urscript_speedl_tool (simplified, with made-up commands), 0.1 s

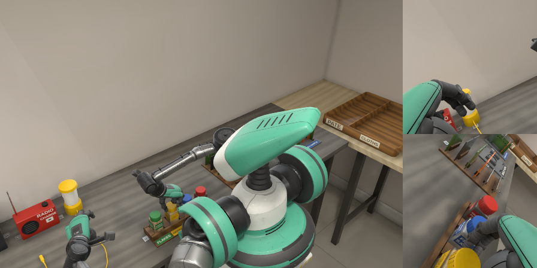R -124 1027 1017, 2 100 -1, 74 -1 68, 36, tips 15 20 124, 24 71 125, 5 70 125, -10 43 55, -22 42 51. L -361 911 804, 8 80 60, 45 50 -74, 60, tips 15 -9 124, 24 -84 126, 6 -84 125, -10 -40 66, -22 -39 60. Base. Camera 1130, 0 56 83, 100 0 0

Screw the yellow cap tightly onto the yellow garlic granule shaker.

right: speedl(in_tool([0.004, 0.001, 0.004, 0.01, 0.00, -0.04]), a=5)
right: rq_move(196)
right: set_thumb([-0.015, -0.145, 0.040])
right: set_index([0.009, 0.076, 0.015])
right: set_middle([0.000, 0.071, 0.021])
right: set_ring([0.000, 0.000, 0.000])
right: set_little([0.000, 0.000, 0.000])
left: speedl(in_tool([0.000, 0.000, 0.000, 0.00, 0.00, 0.00]), a=5)
left: rq_move(97)
left: set_thumb([0.000, 0.000, 0.000])
left: set_index([0.000, 0.000, 0.000])
left: set_middle([0.000, 0.000, 0.000])
left: set_ring([0.000, 0.000, 0.000])
left: set_little([0.000, 0.000, 0.000])
set_base([0.000, 0.000, 0.00])
